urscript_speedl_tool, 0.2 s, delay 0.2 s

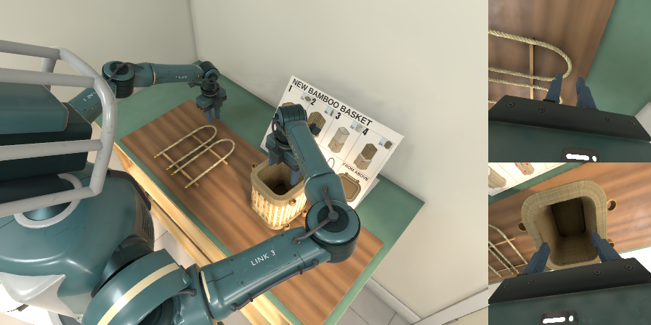R 111 697 528, 1 100 1, 64 0 -77, 80. L -123 822 888, 1 100 0, 71 0 70, 27. Base. Camera 901, 0 78 63, 100 0 0

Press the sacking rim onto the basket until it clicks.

speedl(in_tool([0.000, 0.000, 0.035, 0.00, 0.00, 0.00]), a=5) # right
rq_move(70) # right
speedl(in_tool([0.000, 0.000, 0.000, 0.00, 0.00, 0.00]), a=5) # left
rq_move(192) # left
set_base([0.000, 0.000, 0.00])
